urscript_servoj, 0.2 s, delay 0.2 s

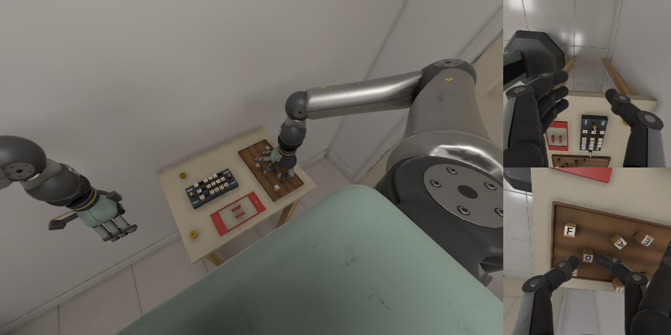R joints 84 71 -106 123 -70 -15 124, 394 -336 880, 5 2 -100, 96 27 5, 21, tips 0 -20 145, 23 102 130, 0 19 146, -23 103 129. L joints 103 40 -115 114 -71 3 -19, 472 199 948, 0 0 -100, 100 0 0, 52, tips 0 35 145, 23 -34 147, 0 -34 147, -23 -34 147. Torso joints 785. Base. Head -31 56. Camera 116 -38 1499, 48 -29 -83, -52 -85 0
servoj([1.4685, 1.2354, -1.8422, 2.1506, -1.2303, -0.2566, 2.1720]) # right
rq_move(212) # right
set_thumb([0.000, -0.020, 0.145]) # right
set_index([0.023, 0.102, 0.130]) # right
set_middle([0.000, 0.019, 0.146]) # right
set_ring([-0.023, 0.103, 0.129]) # right
servoj([1.7984, 0.7069, -2.0069, 1.9888, -1.2397, 0.0442, -0.3234]) # left
rq_move(150) # left
set_thumb([0.000, 0.035, 0.145]) # left
set_index([0.023, -0.034, 0.147]) # left
set_middle([0.000, -0.034, 0.147]) # left
set_ring([-0.023, -0.034, 0.147]) # left
set_torso([0.785])
set_base([0.000, 0.000, 0.0000])
set_head([-0.5478, 0.9724])

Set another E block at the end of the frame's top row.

servoj([1.4214, 1.3744, -1.8410, 2.1138, -1.1718, -0.2641, 2.2112]) # right
set_middle([0.000, 0.018, 0.146]) # right
set_ring([-0.023, 0.102, 0.129]) # right
servoj([1.7975, 0.7051, -2.0076, 1.9847, -1.2396, 0.0452, -0.3257]) # left
rq_move(151) # left
set_index([0.023, -0.034, 0.146]) # left
set_middle([0.000, -0.034, 0.146]) # left
set_ring([-0.023, -0.034, 0.146]) # left
set_base([0.000, 0.000, 0.0003])
